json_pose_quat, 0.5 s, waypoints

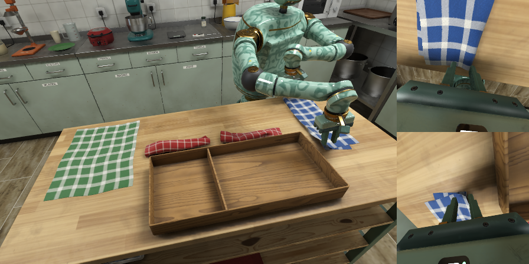R 631 -309 49, 8 16 -98, -52 -84 -18, 25. L 314 -111 45, 4 11 -99, -53 -84 -12, 31. Base. Camera 837 -1034 606, -65 43 -63, 59 81 -6
{"right": {"position": [0.631, -0.309, 0.049], "rotation": [0.090, -0.958, 0.271, -0.014], "gripper": 0.025}, "left": {"position": [0.314, -0.111, 0.045], "rotation": [0.059, -0.960, 0.275, -0.005], "gripper": 0.031}, "base": [0.000, 0.000, 0.000]}

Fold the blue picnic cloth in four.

{"right": {"position": [0.647, -0.266, 0.065], "rotation": [0.022, -0.972, 0.234, -0.005], "gripper": 0.033}, "left": {"position": [0.323, -0.082, 0.066], "rotation": [0.015, -0.966, 0.259, 0.004], "gripper": 0.036}}
